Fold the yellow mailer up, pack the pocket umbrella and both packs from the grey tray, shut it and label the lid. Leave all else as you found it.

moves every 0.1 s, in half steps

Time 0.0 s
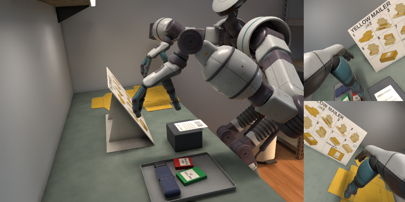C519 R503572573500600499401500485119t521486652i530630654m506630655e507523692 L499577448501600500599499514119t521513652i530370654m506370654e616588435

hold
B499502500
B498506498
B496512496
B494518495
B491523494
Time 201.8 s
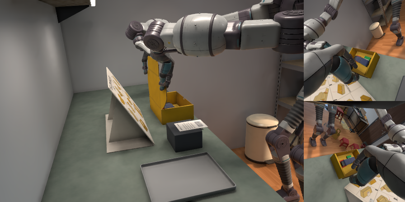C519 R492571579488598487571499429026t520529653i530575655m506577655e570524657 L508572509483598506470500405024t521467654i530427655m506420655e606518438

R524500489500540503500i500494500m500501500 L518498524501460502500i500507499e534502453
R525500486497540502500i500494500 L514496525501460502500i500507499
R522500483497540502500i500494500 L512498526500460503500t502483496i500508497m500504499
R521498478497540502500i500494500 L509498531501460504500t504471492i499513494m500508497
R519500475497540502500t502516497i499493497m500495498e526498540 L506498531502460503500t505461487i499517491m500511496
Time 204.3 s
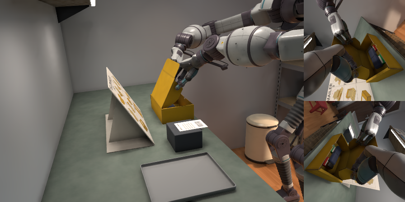C519 R515578572433574490505491400000t520540652i529557653m507559650e603528699 L524579525435574483535509407000t522457653i530440653m507435651e628524415

R532544503494498538500 L533544510491500540500e546600494
R531548504494496538500e550542522 L531546507489502539500e547596499
R526548505495496536500t506534486i499480489m500505502e549548518 L527546502487504535500
R521544504499494531500e544552511 L520540500488506530500
R514536505502494526500 L514532499488506524500
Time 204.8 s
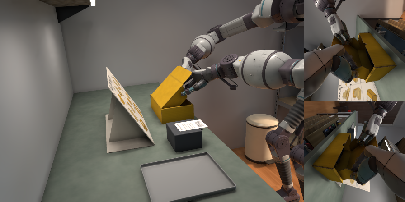C519 R520586574416552485510489401000t521540652i530557653m507561651e616537705 L530587525417553480529511405000t522457652i530440653m507434651e640545413

R511530504504494522500 L510528500488506520500
R508532504504494522500 L510528500486506518500
R508534504504496525500 L509530498487504523500
R508540501502496529500t506533487m499500500e550578489 L509536498487504525500t501470487m500502498
R510538503502498526500t506532487m500496497e551574488 L509534498487502525500
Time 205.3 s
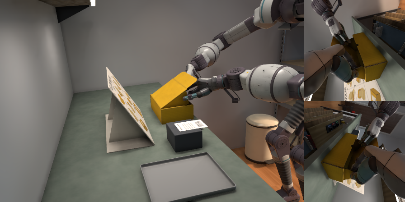C519 R523592575407532482517494402000t521540652i530557653m506564652e626550705 L533594525408533480523506403000t523457652i530440653m507434651e648557414

R503526508502498516500e536546495 L505522494
R500514510t503520494i499488494m500498499e519518498 L502508493t500482494i499512494
R498506507t500503499i500498499m500502502e506504501 Lt500497499i500502499m500499501
R496504505501502502500t500499500i500499500m500503502e502502499 Lt500501500i499500500
Rt500498500i500499499m500503501 Lt500501500i499500500m500498501
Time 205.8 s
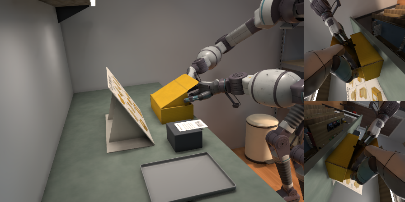C519 R523594576406528481518495402002t521540652i530560654m506564652e631555705 L534595524406528480522505403002t523458652i531438654m507434651e652561415

Ri500499499m500503501 Lt500501500i500500499
Rt500498500i500501499 Lt500501500i500500499m500498500
Rt500496500i500503499m500505500 Lt500505500i500497499m500495500
Ri500510499m500508501 Lt500504500i500496500m500496500
Rt501499501i500516500m500508502 Lt500502500m500499500
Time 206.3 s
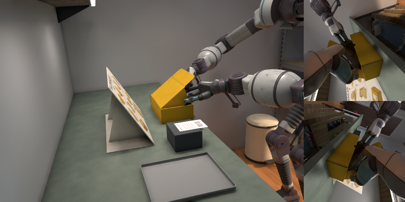C519 R523594576406528482518495402011t521536652i530564653m506570652e631556705 L533595524406528479523505403009t522462652i531435653m507429651e652561415

Rt501502501i500514501m500506502 Lt500499500i500496501m500500501
Ri500506501 Lt499499500i500493501m500497502
Rt500503500i500500501 Lt499499501i499492501m499496503
Ri500499501m500501500 Lm499496502
Li499497500
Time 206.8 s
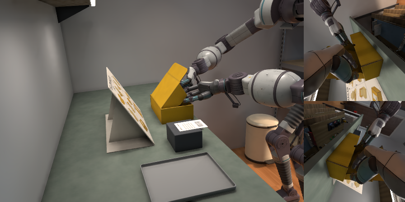C519 R523594576406528482518495402017t521539653i530576654m506576654e631556705 L533595524406528479523505403016t522461653i530425654m506425654e652561415

hold
Li500499500m500499500
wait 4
R494500499499500508500 L517492499503502490500m500499501
R492500499499498516500 L536484500505502481500
R494504499500498513500 L546478500505500474500i500499500m500499500
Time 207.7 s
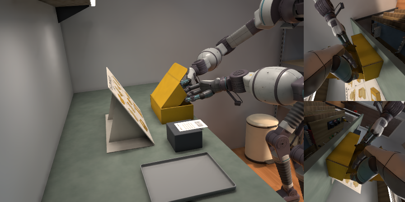C519 R522594576404523481518496402017t521539653i530576654m506576654e633560703 L537594524408534481522505403017t521461653i530424654m506423655e652557413

R497500500501500507500 L543480497506498472500t500501500i500498501m500499500
R494500499500500510500 L535478473514490476500t500505500i500495500m500495500e508454471
R490502497499500518500 L525476448520478480500t500508500i500492500m500492500
R489506496499498521500 L518464435522470483500t500510500i500490500m500490500
R489502496498498524500 L510448441522470486500t500511500i500489500m500490500
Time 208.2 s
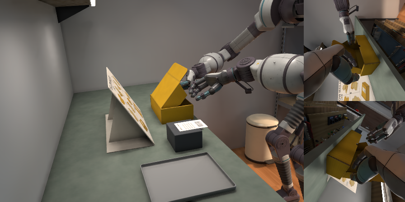C519 R520594576403513481519497402017t521539653i530576654m506576654e639571699 L545590517418552477533510406029t521467653i530417655m506417655e655548406

R486502498498500524500 L503436455522470486500t500511500i500489500m500489500
R489504499499500521500 L495428464522468483500t500512500i500489500m500489500
R492502499499500516500 L492420476522468483500t500512500i500489500m500489500e476466498
L488420484521468484500t500511500i500489500m500489500e466466501
L482418493522470486500t500510500i500491500m500491500e454470513
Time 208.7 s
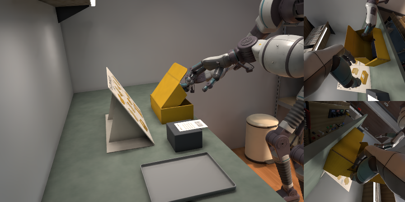C519 R518594576402496479521500402017t521539653i530576654m506576654e648585689 L545571506435569468561522424068t521486654i530398655m506398655e653540404

Rt500502500i500499500m500499500 L477420500523468484500e445476520
Rt500505500i500495500m500496500 L472422509523468484500
L466428519521468484500
Rt500499500i500495500m500496500 L459436532521470484500
Rt500499500i500495500m500496500 L453448544521470484500
